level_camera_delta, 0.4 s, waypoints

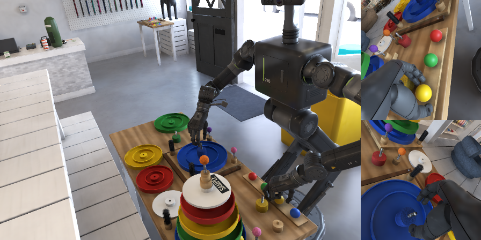R 24 722 1106, 0 100 0, -56 0 -83, 49, tips 15 14 125, 24 79 126, 7 79 126, -10 40 66, -21 39 60. L 300 816 795, 0 100 0, 90 0 -44, 47, tips 15 -16 124, 24 -77 126, 6 -77 125, -10 -40 66, -22 -39 60. Base. Camera 845, -5 48 88, 99 10 0

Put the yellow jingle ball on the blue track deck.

R500500500500500500499t500500500i500500500m500500500r500500500l500500500 L500500500500504500484t500492500i500509499m500509500r500500500l500500500 B500500500
